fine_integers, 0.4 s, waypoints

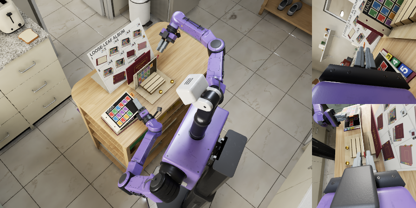R 485 -517 193, 16 75 -64, 97 -24 -5, 16. L 459 -172 94, 88 -48 5, -9 -27 -96, 7. Base. Camera 19 495 1453, 21 -45 -87, -88 -47 3
48520,-51659,19266,-19297,-14742,-8613,1572,45924,-17208,9375,-11629,14370,-17997,671,0,0,0

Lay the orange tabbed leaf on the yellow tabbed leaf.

48530,-51702,19231,-19333,-14744,-8628,1572,45819,-17126,9118,-11609,14368,-17995,0,15,2,6
